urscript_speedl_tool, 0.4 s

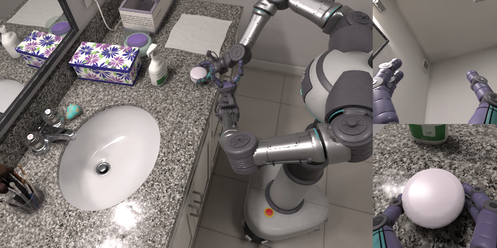R 1 775 743, -82 57 7, 8 0 100, 56, tips 0 -35 96, 8 33 97, -8 32 97. L 77 580 581, -7 -96 26, 98 -2 17, 70, tips 0 41 95, 8 -41 97, -8 -40 97. Camera 803, -5 83 56, 100 6 0

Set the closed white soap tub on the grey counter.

speedl(in_tool([-0.018, 0.000, 0.014, 0.00, 0.00, 0.00]), a=5) # right
rq_move(129) # right
set_thumb([0.000, 0.000, 0.000]) # right
set_index([0.000, 0.000, 0.000]) # right
set_middle([0.000, 0.000, 0.000]) # right
speedl(in_tool([0.000, 0.000, 0.000, 0.00, 0.00, 0.00]), a=5) # left
rq_move(40) # left
set_thumb([0.000, 0.000, 0.000]) # left
set_index([0.000, 0.000, 0.000]) # left
set_middle([0.000, 0.000, 0.000]) # left
